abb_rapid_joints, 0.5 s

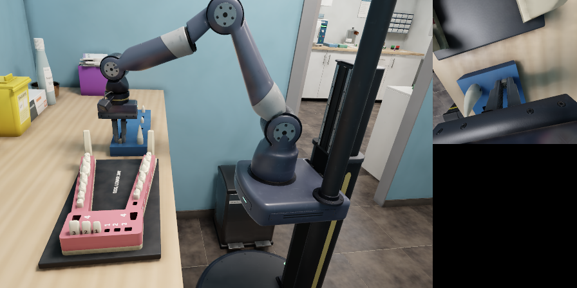R joints 11 38 75 0 67 80, 551 -94 51, 0 0 -100, 100 -2 0, 11. Torso joints 500. Base. Camera 457 803 453, -22 -88 -42, -98 20 8
MoveAbsJ [10.7,38.4,74.9,-0.3,66.7,80.2], vmax, fine, tool0;
g_MoveTo 10.6;
Set_torso [500.3];
Set_base [0.0,0.0,0.0];

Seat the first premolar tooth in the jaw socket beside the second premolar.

MoveAbsJ [9.5,34.1,71.6,-0.3,74.4,81.4], vmax, fine, tool0;
g_MoveTo 0.0;
Set_base [-0.1,0.1,0.0];
